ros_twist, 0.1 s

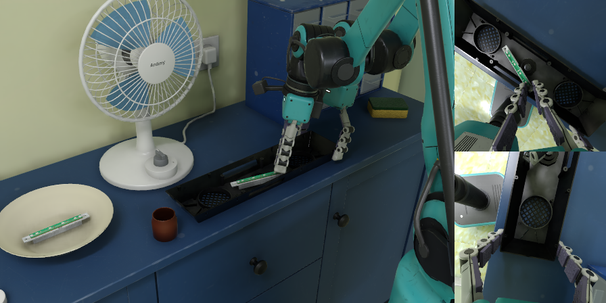R 406 -289 23, 8 23 -97, 95 -32 0, 100. L 425 -140 54, 13 12 -98, 47 -88 -5, 15. Camera 37 644 599, 48 -71 -52, -83 -56 0

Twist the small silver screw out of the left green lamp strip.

right_twist: {linear: {x: 0.000, y: 0.000, z: 0.000}, angular: {x: 0.00, y: 0.00, z: 0.00}}
right_gripper: {position: 0.096}
left_twist: {linear: {x: 0.000, y: -0.015, z: -0.002}, angular: {x: -0.02, y: 0.01, z: -1.53}}
left_gripper: {position: 0.020}
